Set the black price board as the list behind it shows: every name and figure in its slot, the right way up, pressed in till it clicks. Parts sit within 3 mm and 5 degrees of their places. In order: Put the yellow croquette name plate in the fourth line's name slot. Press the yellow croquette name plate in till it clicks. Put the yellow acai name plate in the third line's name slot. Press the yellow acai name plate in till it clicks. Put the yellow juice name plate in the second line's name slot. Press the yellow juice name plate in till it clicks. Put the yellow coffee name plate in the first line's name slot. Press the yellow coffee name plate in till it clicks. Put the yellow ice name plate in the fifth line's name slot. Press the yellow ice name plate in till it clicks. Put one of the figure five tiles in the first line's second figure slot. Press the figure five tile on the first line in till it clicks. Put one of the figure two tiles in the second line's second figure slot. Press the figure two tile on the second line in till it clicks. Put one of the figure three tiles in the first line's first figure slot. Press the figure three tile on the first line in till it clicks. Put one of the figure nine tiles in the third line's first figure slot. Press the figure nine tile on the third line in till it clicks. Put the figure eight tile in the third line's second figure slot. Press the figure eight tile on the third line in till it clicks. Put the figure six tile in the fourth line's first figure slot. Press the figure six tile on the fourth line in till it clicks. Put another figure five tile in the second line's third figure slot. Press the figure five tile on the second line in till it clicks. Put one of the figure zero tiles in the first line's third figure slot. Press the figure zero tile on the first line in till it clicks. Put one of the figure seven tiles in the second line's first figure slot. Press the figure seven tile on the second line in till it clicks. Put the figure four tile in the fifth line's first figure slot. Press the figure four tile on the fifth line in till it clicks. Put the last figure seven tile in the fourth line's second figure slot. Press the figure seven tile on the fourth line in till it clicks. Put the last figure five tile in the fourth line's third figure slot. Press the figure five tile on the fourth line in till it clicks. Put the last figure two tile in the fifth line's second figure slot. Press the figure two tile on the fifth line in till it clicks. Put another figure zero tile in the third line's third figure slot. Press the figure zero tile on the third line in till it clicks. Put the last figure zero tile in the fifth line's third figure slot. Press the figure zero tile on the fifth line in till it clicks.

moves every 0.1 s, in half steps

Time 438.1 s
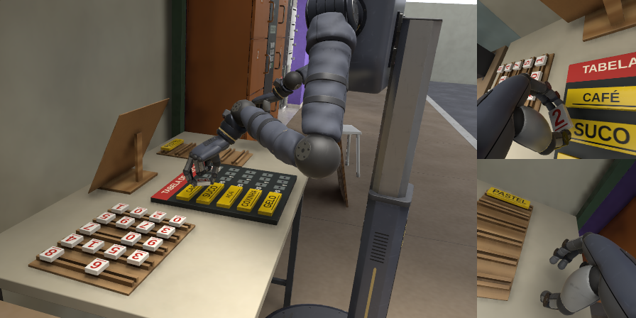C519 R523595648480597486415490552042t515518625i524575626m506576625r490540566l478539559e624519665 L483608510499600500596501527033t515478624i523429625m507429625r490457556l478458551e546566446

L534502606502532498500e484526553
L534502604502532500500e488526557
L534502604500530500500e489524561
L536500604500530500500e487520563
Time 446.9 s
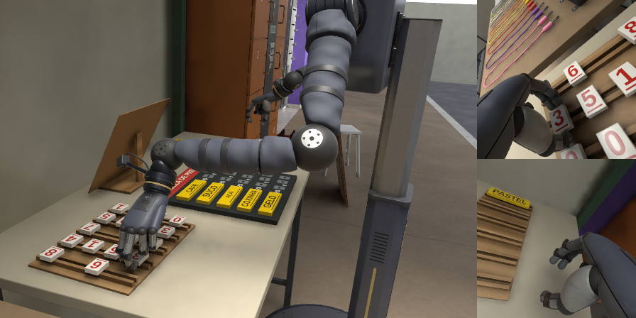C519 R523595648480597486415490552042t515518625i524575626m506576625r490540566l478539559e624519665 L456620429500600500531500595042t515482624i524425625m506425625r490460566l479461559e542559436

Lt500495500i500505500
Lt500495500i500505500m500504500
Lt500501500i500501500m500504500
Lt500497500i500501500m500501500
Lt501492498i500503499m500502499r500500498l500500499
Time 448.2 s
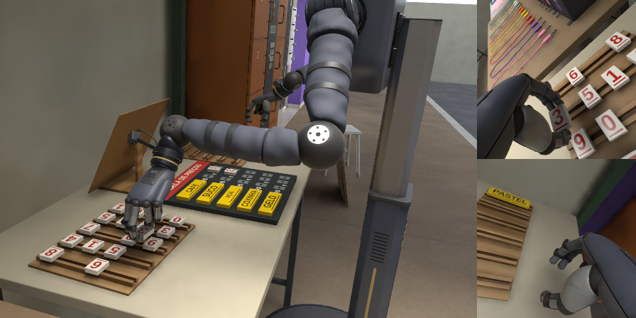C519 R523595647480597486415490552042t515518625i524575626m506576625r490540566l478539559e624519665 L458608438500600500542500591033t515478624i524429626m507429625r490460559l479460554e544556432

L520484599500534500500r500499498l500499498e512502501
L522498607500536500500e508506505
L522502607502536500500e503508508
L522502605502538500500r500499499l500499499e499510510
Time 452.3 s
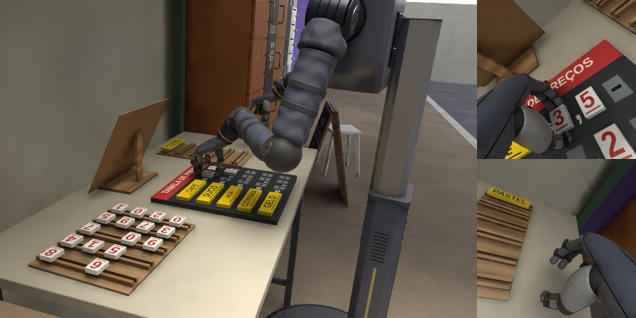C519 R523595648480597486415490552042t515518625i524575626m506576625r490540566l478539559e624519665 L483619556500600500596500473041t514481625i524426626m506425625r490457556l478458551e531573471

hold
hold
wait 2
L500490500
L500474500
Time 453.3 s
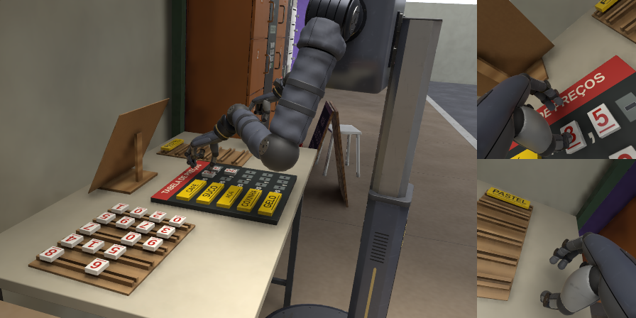C519 R523595648480597486415490552042t515518625i524575626m506576625r490540566l478539559e624519665 L476615557491600503596509473042t514482625i524425626m506425625r490459561l478459554e530572472

L494526500t501500500r500500502l501501503
L500530500r500500502l500500503
L502534498t502498500r500500502l500500502e500500498
Lr500500502
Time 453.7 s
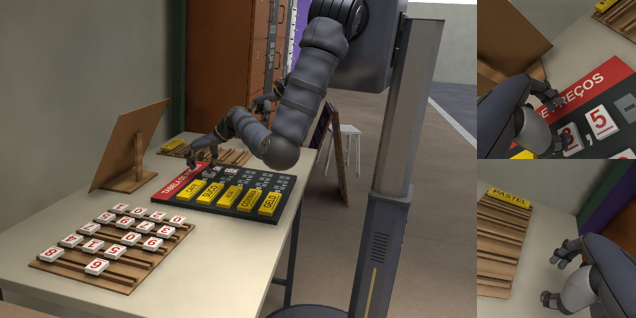C519 R524595647480597486415490552042t515518625i524575626m506576625r490540566l478539559e624519665 L477616558491600504596510473041t512481623i524425626m506425625r490459563l478460558e529572472

Lt504500501r500500502
Lt505500501
Lr500501501l501501501
L500518494t506499502r500501501
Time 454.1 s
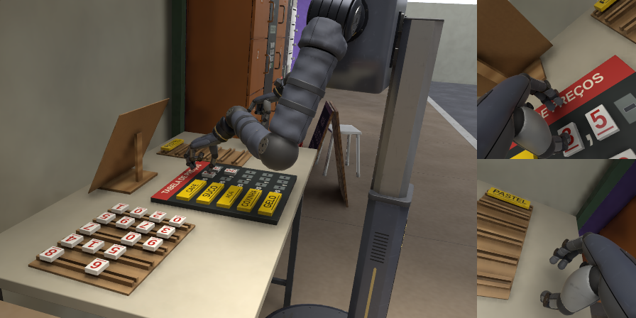C519 R524595647480597486415490552042t515518625i524575626m506576625r490540566l478539559e624519665 L477616558492600503596509472042t513482623i524425626m506425625r490459565l479461559e529572472

L500492494t506499502
L497466482500494504500t505500502
L493448458500482504500t501501500
L493456430500474500500t498501499
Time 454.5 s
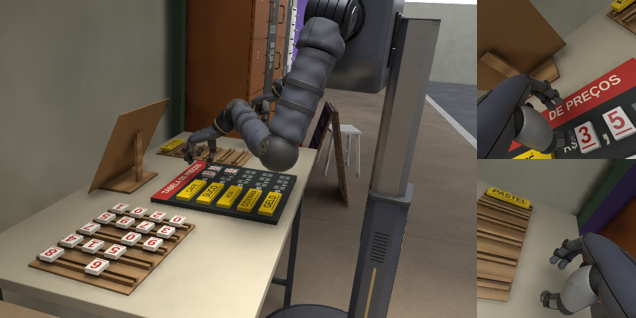C519 R523595648480597486415490552042t515518625i524575626m506576625r490540566l478539559e624519665 L475609551491600502598509481042t518481625i524425626m506425625r490460566l479461560e530572469

L491476414502468498500t497500499
L489492407502464498500e519492454
L485500405500462498500t499500500e519490454
L485502405500464498500e523490458
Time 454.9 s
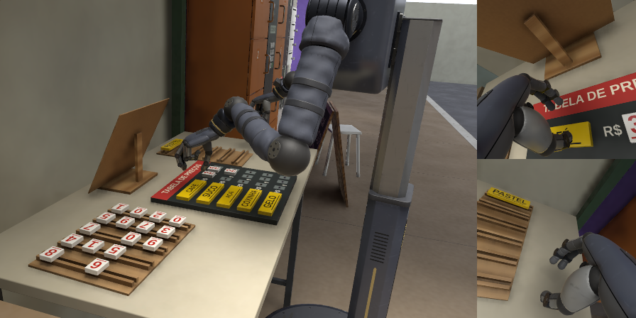C519 R523595648480597486415490552042t515518625i524575626m506576625r490540566l478539559e624519665 L472607531492600501599508508042t515482625i524425626m506425625r490460566l479461560e534570460

L487502407500464498500e523490460
L489500407500464498500e521488462
L489500407500464498500e521488464
L487502405500464498500e521488466
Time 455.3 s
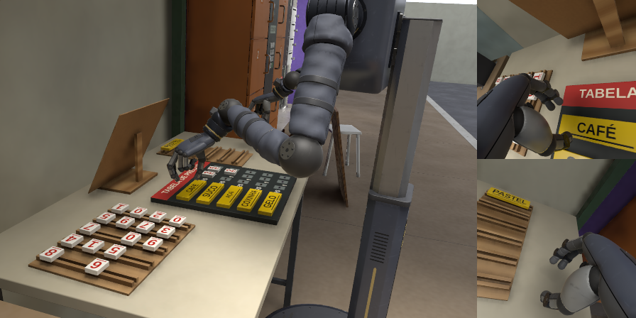C519 R523595648480597486415490552042t515518625i524575626m506576625r490540566l478539559e624519665 L470607510494600500594506535042t515482625i524425626m506425625r490460566l479461560e539568451

L487502405500462498500e520486468
L487502407502462498500
L487502407500464498500
L489502407500464496500
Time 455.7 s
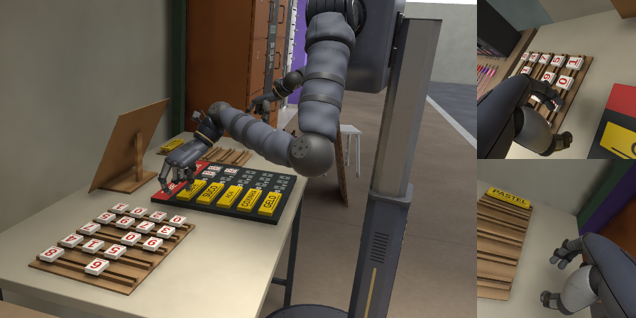C519 R523595648480597486415490552042t515518625i524575626m506576625r490540566l478539559e624519665 L467607489496600499580504559042t515482625i524425626m506425625r490460566l479461560e543565444

L487500405500464498500
L487502405500464498500e508488479
L487502407500464498500e505488482
L487500405500464498500e503492486
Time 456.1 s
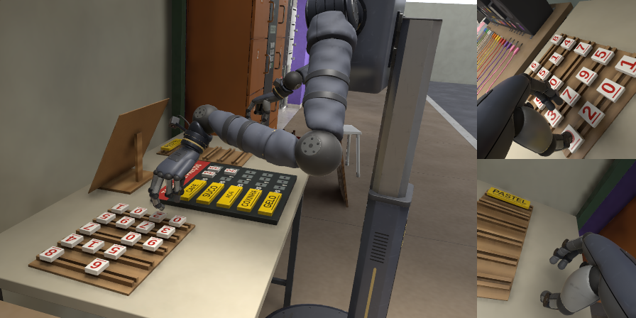C519 R523595648480597486415490552042t515518625i524575626m506576625r490540566l478539559e624519665 L464608468497600499561502579042t515482625i524425626m506425625r490460566l479461560e546562440

L487500405502464498500e501494490
L489504407502464498500e500496494
L487510407500464498500e494496496
L490520425500470498500
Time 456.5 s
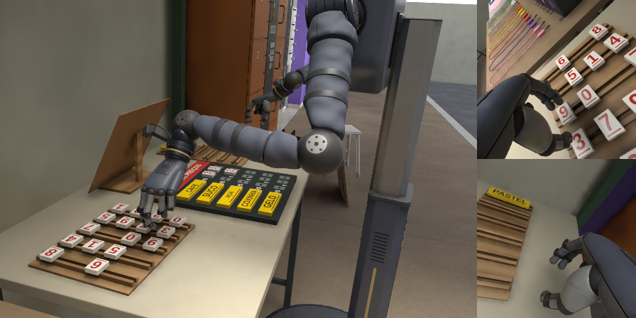C519 R523595648480597486415490552042t515518625i524575626m506576625r490540566l478539559e624519665 L461609448499600500538500593042t515482625i524425626m506425625r490460566l479461560e546561438

L492534452500480498500
L496534478
L500516494498498500500
hold
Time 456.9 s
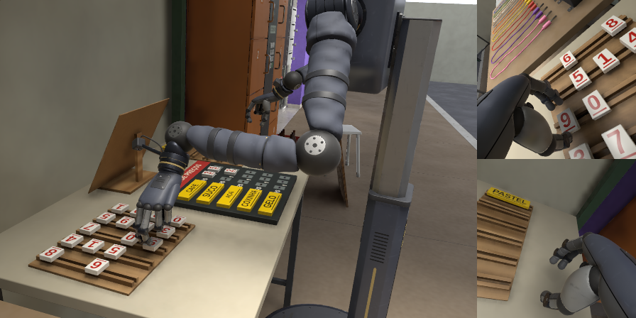C519 R523595648480597486415490552042t515518625i524575626m506576625r490540566l478539559e624519665 L461614443500600500532500595042t515482625i524425626m506425625r490460566l479461560e545562440

hold
hold
L500516496
L498532494
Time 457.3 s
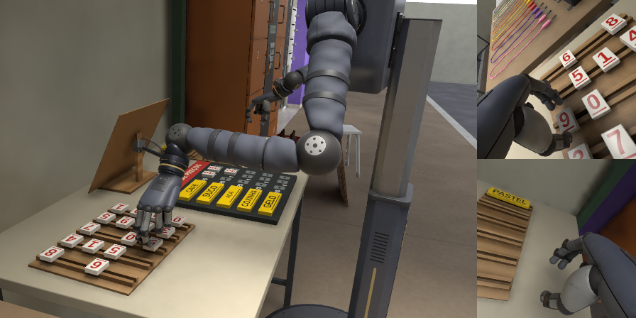C519 R523595648480597486415490552042t515518625i524575626m506576625r490540566l478539559e624519665 L461617443500600500532500595042t515482625i524425626m506425625r490460566l479461560e545562440

L498532496
L500520498
L502510500
hold
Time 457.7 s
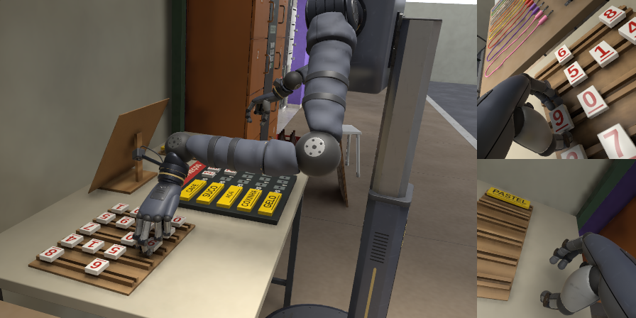C519 R523595648480597486415490552042t515518625i524575626m506576625r490540566l478539559e624519665 L461621443500600500532500595042t515482625i524425626m506425625r490460566l479461560e546563441

hold
L500500500
Lt500495500i500505500m500504500
Li500506500m500505500
Lt500495500i500506500m500505500
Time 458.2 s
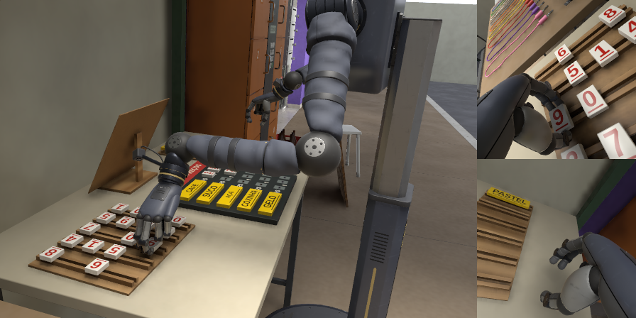C519 R523595648480597486415490552042t515518625i524575626m506576625r490540566l478539559e624519665 L461621443500600500532500595036t515480625i524429626m506429625r490460566l479461560e546563441

Lt500501500i500506500m500505500
Lt500496499i500502499m500501499
Lt500491498i499503499m500502499r500500499l500499499
Lt501485497i499504499m500503499r500500497l501500497
